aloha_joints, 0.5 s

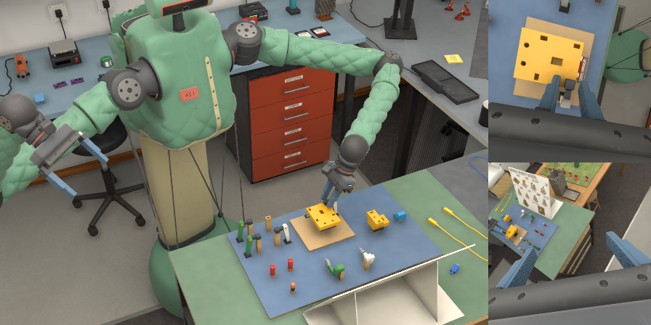R joints 25 73 25 118 -81 93 5, 576 -551 550, 63 38 -67, 47 -88 -6, 110. L joints 70 55 -79 118 -87 72 -44, 647 159 100, -9 -39 -92, -97 23 0, 30. Torso joints 703. Base. Camera 1599 -787 1395, -64 42 -65, 58 81 -4
[1.220, 0.962, -1.384, 2.062, -1.519, 1.262, -0.772, 0.27, 0.429, 1.277, 0.442, 2.062, -1.408, 1.632, 0.096, 1.00, 0.703, 0.000, 0.000, 0.000]

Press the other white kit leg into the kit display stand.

[1.265, 0.947, -1.389, 2.074, -1.497, 1.280, -0.736, 0.27, 0.428, 1.276, 0.443, 2.061, -1.408, 1.632, 0.095, 1.00, 0.703, 0.000, 0.000, 0.000]
